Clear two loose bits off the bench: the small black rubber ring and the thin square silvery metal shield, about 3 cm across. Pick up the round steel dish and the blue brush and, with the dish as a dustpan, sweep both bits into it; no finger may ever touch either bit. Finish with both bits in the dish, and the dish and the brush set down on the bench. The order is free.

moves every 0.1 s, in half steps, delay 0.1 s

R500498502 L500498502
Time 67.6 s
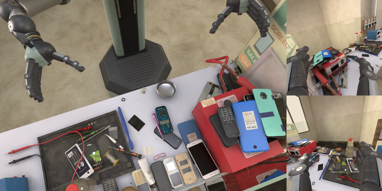C568 R436632315560508420420503440126t500425645i523574647m500574647r477574647e407658437 L574628359476507403408531525126t500576645i523426647m500426647r477426647e558657484

R502498500500500502500t500503500i500496500m500496500r500496500 L496498500498502498500t500496500i500504500m500504500r500504500
R502500500498500504500t500507500i500493500m500493500r500493500 L492498497496504494500t500492500i500508500m500508500r500508500
R506502496495500510500t500510500i500490500m500490500r500490500 L485500493493508487500t500490500i500510500m500510500r500510500
R510502495495500516500t500510500i500490500m500490500r500490500 L475500488490514479500t500489500i500510500m500510500r500510500
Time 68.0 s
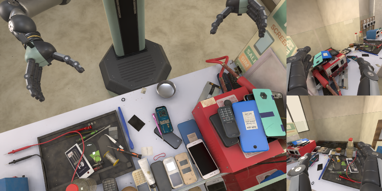C568 R436632315560508420420501440121t500429646i523568647m500568647r477568647e407658437 L573628358474506404410535527120t500570645i523432647m500432647r477432647e558657484

R515500491492498521500t500509499i500490499m500490499r500490499 L465498483484518471500t500491500i500505500m500505500r500505500
R519502487490498529500t500507499i500490499m500490499r500490499 L458496479479522462500t500493500i500504500m500504500r500504500
R523506484489498535500t500506500i500489500m500489500r500489500 L452496478475526458500t500498500i500504500m500504500r500504500
R526506482487498539500t500506500i500489500m500489500r500489500 L450496478473528456500t500499501
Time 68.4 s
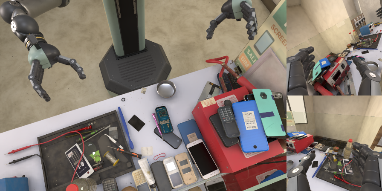C568 R440633312559514420423482439097t500440645i523555646m500555646r477555646e405659434 L565627354461502408426559532103t500560646i523440647m500440647r477440647e561658480

R528506482487496543500t500508500i500489500m500489500r500489500 L449498480471526456500t500504500i500501500m500501500r500501500
R528506482487494543500t500509500i500489500m500489500r500489500 L449498484471526456500t500500499i500501500m500501500r500501500
R526508482487492543500t500509500i500489500m500489500r500489500 L451498486469524455500t500497500i500502500m500502500r500502500
R528508482487492543500t500509500i500488500m500488500r500488500 L451498488467524455500t500486501i500507501m500507501r500507501
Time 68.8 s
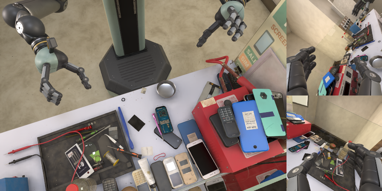C568 R446635308556524421436452440077t500447645i523542646m500542646r477542646e403659427 L553627350443499418457586528102t500561646i523442647m500442647r477442647e569657474

R528508482489492541500t500510500i500488500m500488500r500488500 L451500490469524457500t500498500i500501500m500501500r500501500
R528508482489490541500t500510500i500488500m500488500r500488500 L452500492467524457500t500495500i500503500m500503500r500503500e535492459
R526510482489488543500t500510500i500488500m500488500r500488500 L454502492465524457500t500504498i500497499m500497499r500497499e534492457
R526512482489488543500t500510500i500494500m500494500r500494500 L454504492465522457500t500503499
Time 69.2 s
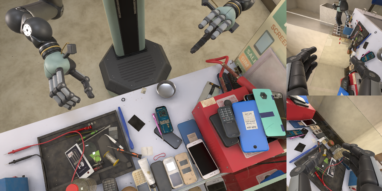C568 R453638303552534422459430442053t500458645i523528647m500528647r477528647e400659417 L543628348429500429491599509092t500555646i523446647m500446647r477446647e577656466

R526512482489486541500t500511500i500495500m500495500r500495500e496496450 L456504494465522457500
R526512482489484541500t500512499i500496500m500496500r500496500 L458506497465522459500
R526512482491484541500t500512499 L458508499465524461500
R526514482491484541500t500503499 L460508499463524459500
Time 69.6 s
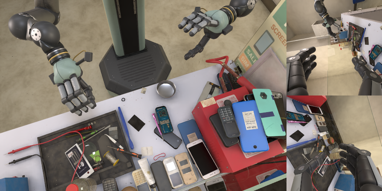C568 R458641299549544424490417446034t500469645i523521647m500521647r477521647e398658406 L533629346419506441521596482097t500558645i523443646m500443646r477443646e584653457

R526514482491482541500t500510497i500494498m500494498r500494498 L462510499463524459500
R524514482491482541500t500502500i500499500m500499500r500499500 L464512501463524461500
R524516482491480541500t500504500i500501500m500501500r500501500 L464514501463524461500
R524516482493478540500t500500501i500502501m500502501r500502501 L466516501463524461500
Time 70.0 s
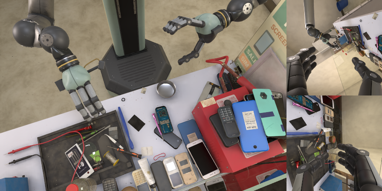C568 R464645294543553427524415453024t500476644i523518646m500518646r477518646e396655394 L525632346413517454541577451097t500558645i523443646m500443646r477443646e591649448

R524518482495478540500t500506498i500497499m500497499r500497499 L468516501461526461500e535468459
R524518482495478538500t500500501i500501500m500501500r500501500 L472518502463526463500e533466459
R524518482493476538500t500500501i500501500m500501500r500501500 L474520502463526463500e522472456
R523518484493476538500t500505499i500498500m500498500r500498500e495466441 L474520502463526463500e518472455
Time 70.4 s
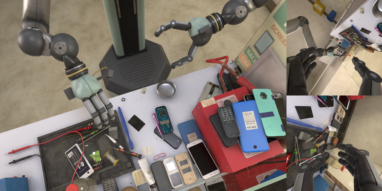C568 R469649290539562431555425464022t500478644i523518646m500518646r477518646e396650381 L518637346412530464546546424097t500558645i523443646m500443646r477443646e597643439

R521520484495476538500t500500501i500501501m500501501r500501501e489456435 L476520502463528463500e528460456
R519522483497474538500e487450433 L478522502463528463500e524462456
R519524483497472538500t500498501e495452439 L482526501463528463500e513468457
R519522483497472536500e501452442 L482526501463530463500e518462455
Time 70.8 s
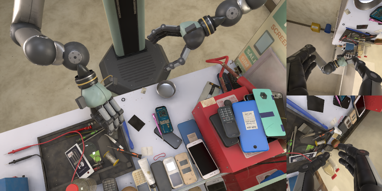C568 R473655286533569436580443480023t500479645i523519647m500519647r477519647e394642368 L513642346415545472536510407097t500558645i523443646m500443646r477443646e602636430

R519522483497470536500i500501500m500501500r500501500e506456446 L486526501465530463500e514462455
R517524483499470534500e510456449 L488528499467530463500
R515526485499470534500e516462455 L490528499467532463500e504466454
R515524485499470534500e521468460 L492528497467532463500e508460454
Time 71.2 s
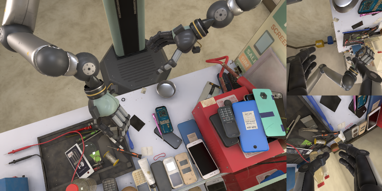C568 R477660282527576441594467500024t500478645i523520647m500520647r477520647e394632356 L510649346424560477512478403097t500558645i523443646m500443646r477443646e604629421

R515524487500472530500e521466462 L496528498467532463500e504462456
R513522489502474526500e519472467 L496528498469534463500e502458456
R509518491502476522500 L498528498471534462500e498462456
R507516493501480518500 L502530494471534462500e494460455
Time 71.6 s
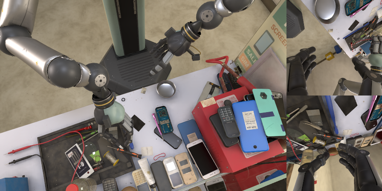C568 R480666279521582447597488521024t500478645i523520647m500520647r477520647e398625348 L510656345436574478479456413097t500558645i523443646m500443646r477443646e605620412

R506514494501484516500 L504530494473534460500e492458453
R506508496501486512500 L506528494475534460500e492452453
R504504498501490508500 L511528493475536460500e490452455
R502504500500494506500 L513528491477536460500e486450455
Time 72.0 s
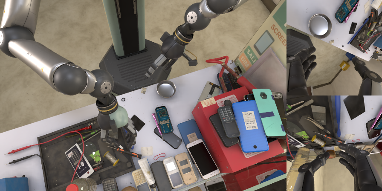C568 R481669277519585450595498532024t500478645i523520647m500520647r477520647e402623346 L511664343454586476444451433097t500558645i523443646m500443646r477443646e604611402

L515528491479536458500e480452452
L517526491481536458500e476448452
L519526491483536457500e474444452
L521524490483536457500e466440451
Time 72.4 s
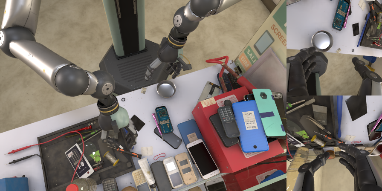C568 R481670277518585450594500534024t500478645i523520647m500520647r477520647e403623345 L515670341474593473415465460097t500558645i523443646m500443646r477443646e600600393

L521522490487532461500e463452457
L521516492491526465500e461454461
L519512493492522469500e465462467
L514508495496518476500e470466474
